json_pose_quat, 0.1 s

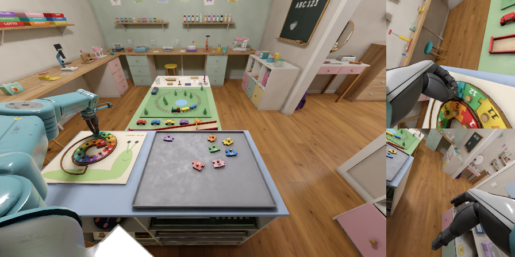R 311 -481 352, 0 0 -100, 100 0 0, 96, tips 15 -12 123, 21 106 124, 4 106 125. L 375 776 49, -20 -16 -97, -6 -98 18, 4, tips 15 -37 124, 24 -54 125, 6 -58 125. Base. Head 29 41. Camera 175 42 530, 66 37 -65, 49 -87 0
{"right": {"position": [0.311, -0.481, 0.352], "rotation": [0.000, 0.707, 0.707, 0.001], "gripper": 0.096, "thumb": [0.015, -0.012, 0.123], "index": [0.021, 0.106, 0.124], "middle": [0.004, 0.106, 0.125]}, "left": {"position": [0.375, 0.776, 0.049], "rotation": [0.087, 0.991, -0.038, -0.099], "gripper": 0.004, "thumb": [0.015, -0.037, 0.124], "index": [0.024, -0.054, 0.125], "middle": [0.006, -0.058, 0.125]}, "base": [0.000, 0.000, 0.000], "head": [0.514, 0.710]}

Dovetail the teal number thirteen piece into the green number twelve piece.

{"left": {"position": [0.374, 0.775, 0.049], "gripper": 0.000, "thumb": [0.015, -0.042, 0.123], "index": [0.024, -0.053, 0.125], "middle": [0.006, -0.055, 0.124]}}
